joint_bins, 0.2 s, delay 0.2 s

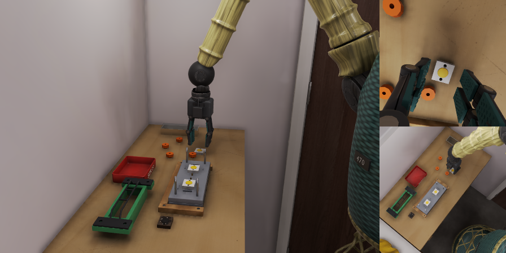R joints 154 15 -17 128 -14 -23 98, 536 -412 932, 0 0 -100, -95 30 0, 48. Torso joints 609. Camera 631 663 1364, -5 -94 -34, -100 5 1

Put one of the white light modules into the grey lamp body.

125 131 130 128 119 131 136 109 127
